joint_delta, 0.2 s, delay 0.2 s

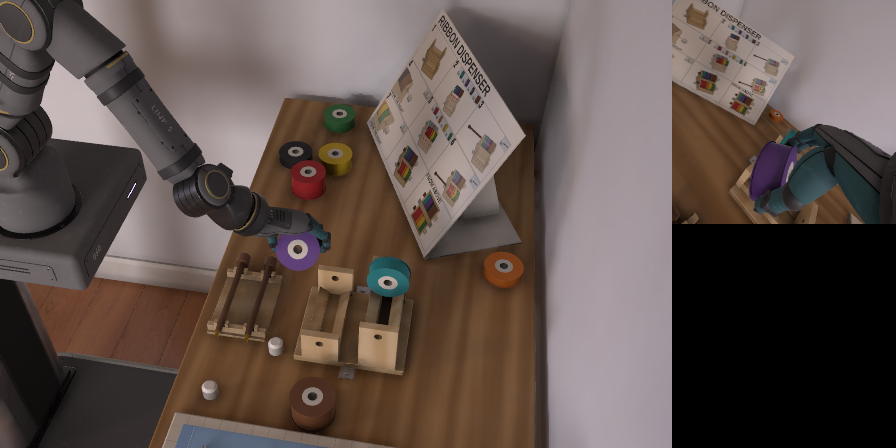R joints 5 22 -10 120 -90 -30 81, 508 -2 141, 6 26 -97, 98 18 11, 62, tips 12 4 105, 17 78 106, 3 79 105. Torso joints 574. Base. Camera 724 -825 1024, -13 70 -70, 98 18 0

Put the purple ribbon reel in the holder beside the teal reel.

R558665471235381317796485t503543490i499468496m500484498 B500500500
